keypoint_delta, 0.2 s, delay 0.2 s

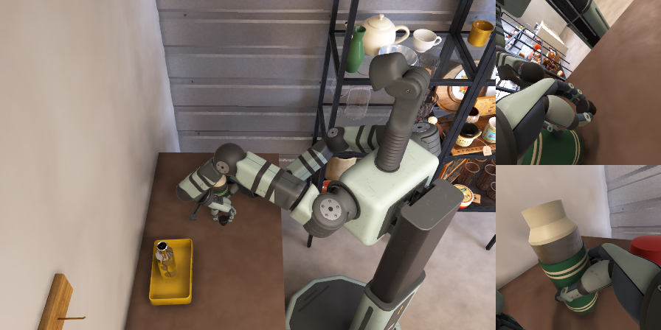R -108 1352 1039, -86 41 -31, -35 -1 94, 67, tips 13 -2 105, 18 79 107, 4 75 106, -10 74 103. L -88 1358 927, 0 100 1, -100 0 -8, 24, tips 13 -21 104, 20 -58 105, 4 -58 105, -8 -34 51. Base. Camera 1425, 0 76 66, 100 0 0

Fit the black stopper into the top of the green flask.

R500500500495501514505502486t501526501i500493501m499488498r499497500 L498451506518499491484499505t503471488i498516495m500514494r500500498 B500500500
